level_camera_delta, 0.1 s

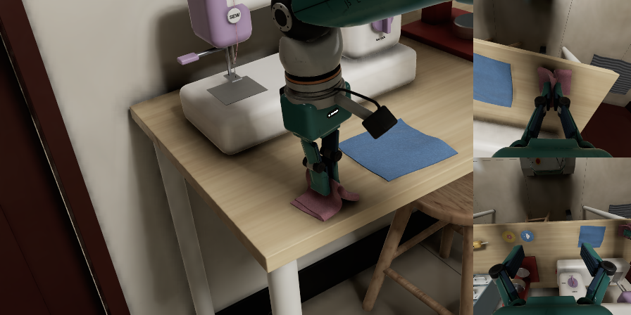R 388 225 682, 0 100 0, -88 0 -47, 96. L 57 430 588, 4 100 3, -78 5 -62, 4. Camera 1214, -7 54 84, 99 13 0

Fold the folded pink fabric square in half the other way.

R500500500 L500502499497500504502
